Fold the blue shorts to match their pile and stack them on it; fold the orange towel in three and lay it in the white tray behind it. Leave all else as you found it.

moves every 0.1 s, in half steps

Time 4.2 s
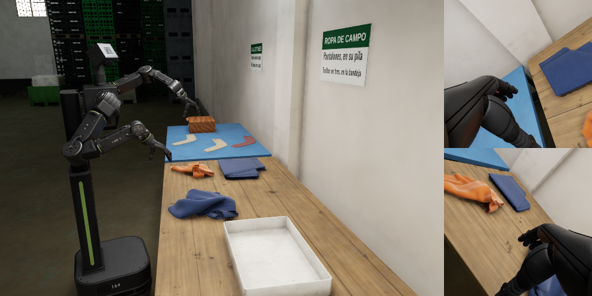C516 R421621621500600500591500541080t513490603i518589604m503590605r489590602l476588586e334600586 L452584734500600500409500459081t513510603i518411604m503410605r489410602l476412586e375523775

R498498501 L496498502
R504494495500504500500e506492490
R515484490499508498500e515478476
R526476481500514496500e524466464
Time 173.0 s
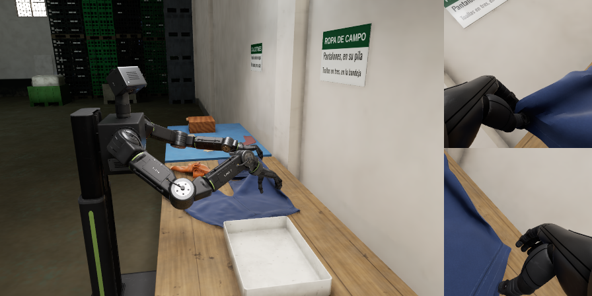C516 R551636564516599505593483533059t513503604i517575605m503575605r490576602l477575592e464618512 L553636669564576488425565514000t514470605i518458605m504458606r490461602l477460591e435614695

L490498498 B503500500
L485498497 B506500500
R500500500 L480500497 B508500500
L476500497 B510500500
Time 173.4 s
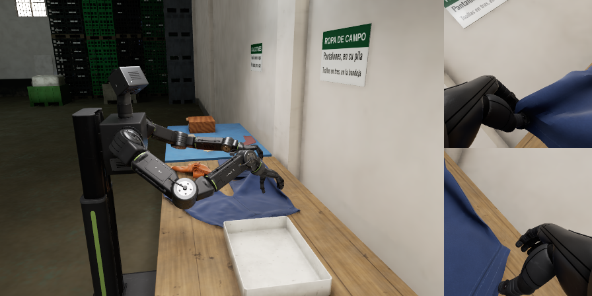C516 R554636565516599505593483533059t513503604i517575605m503575605r490576602l477575592e466618513 L553636668564576488425565514000t514470605i518458605m504458606r490461602l477460591e436615696

L469500496 B512500500
L464498496 B513500499
L463498495 B514500499
L460498494 B515500500
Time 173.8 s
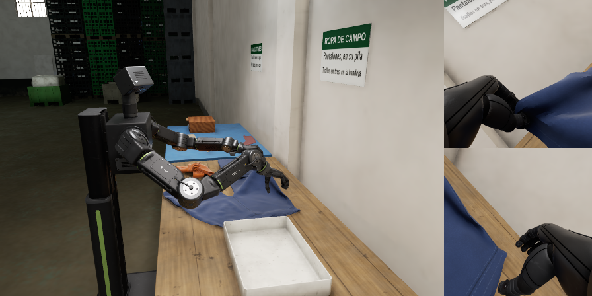C516 R560636565516599505593483532059t513503604i517575605m503575605r490576602l477575592e471618514 L553636668564576488425565514000t514470605i518458605m504458606r490461602l477460591e436618699

L459498495 B516500500
L459500495 B516500500
L460498494 B516500499
L461498496 B515500499
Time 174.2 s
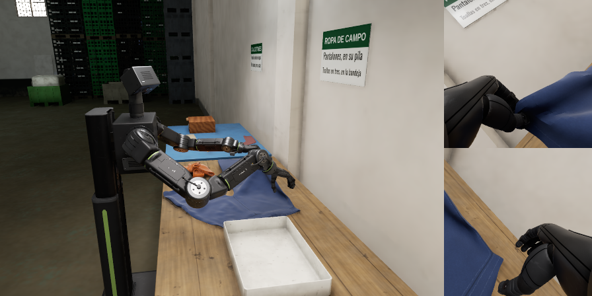C516 R567636566516599505593483532059t513503604i517575605m503575605r490576602l477575592e478618515 L554636669564576488425565514000t514470605i518458605m504458606r490461602l477460591e437621702

L463498495 B514500500
L466498496 B512500500
L469498496 B511500500
L473498496 B509500500
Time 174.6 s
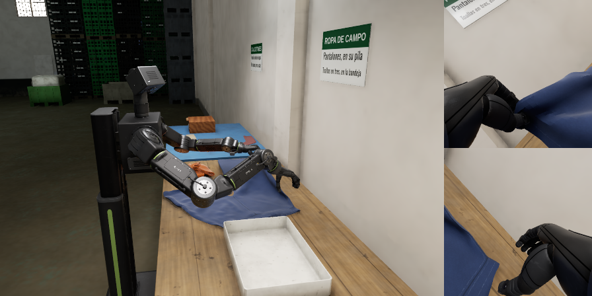C516 R572636567516599505593483532059t513503604i517575605m503575605r490576602l477575592e483618516 L553635669564576488425565514000t514470605i518458605m504458606r490461602l477460591e438623705

L479500495 B507500500
L485498497 B505500500
hold
hold
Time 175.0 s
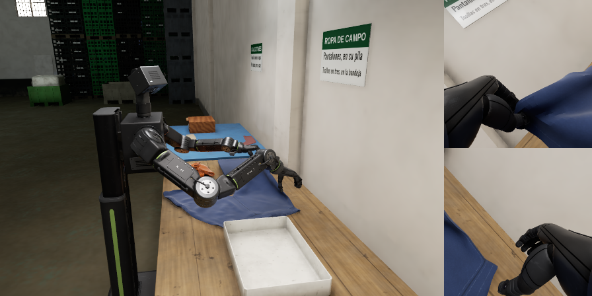C516 R573636567516599505593483532059t513503604i517575605m503575605r490576602l477575592e485618516 L553636669564576488425565514000t513470605i518458605m504458606r490461602l477460591e438623706

hold
hold
hold
hold
R504508503499500503500
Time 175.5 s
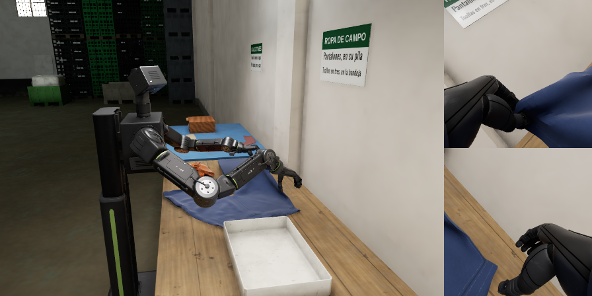C516 R573636567516599505593483532059t513503604i517575605m503575605r490576602l477575592e485618516 L553636669564576488425565514000t513470605i518458605m504458606r490461602l477460591e438623706

R509518504499498503500
R514526509498498505500
R518532508497496506500
R518536508497496506500
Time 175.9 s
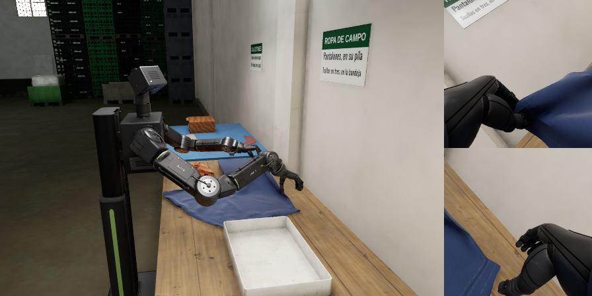C516 R575640568513599505593486534059t513503604i517575605m503575605r490576602l477575592e487617519 L553636669564576488425565514000t514470605i518458605m504458606r490461602l477460591e438623706

R518540508497496506500
R516542509498496508500
R514544509498496508500
R513546507496496509500
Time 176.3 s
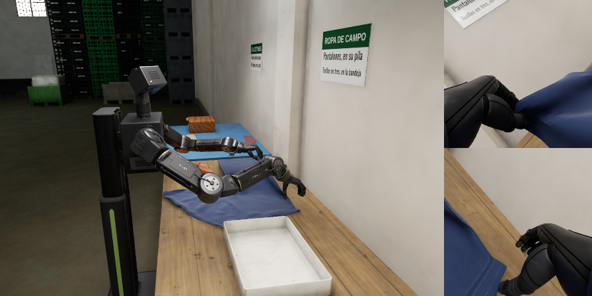C516 R579647570508600503593492536059t513503604i517575605m503575605r490576602l477575592e489617524 L553636669564576488425565514000t514470605i518458605m504458606r490461602l477460591e438623706

R510546506496496509500
R507546505
R505546504498500505500
R504544503497500504500
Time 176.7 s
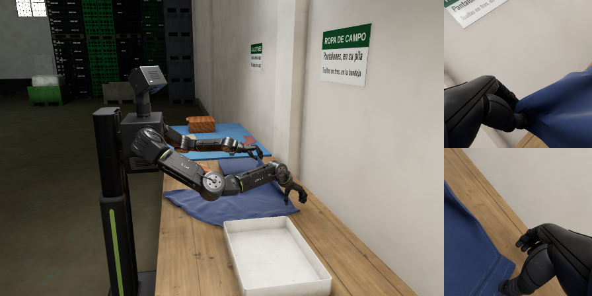C516 R580656571503600502592497538059t513503604i517575605m503575605r490576602l477575592e490617529 L553636669564576488425565514000t514470605i518458605m504458606r490461602l477460591e438623706

R503540501497500504500
R500536500497500504500
R500532500
R497520499
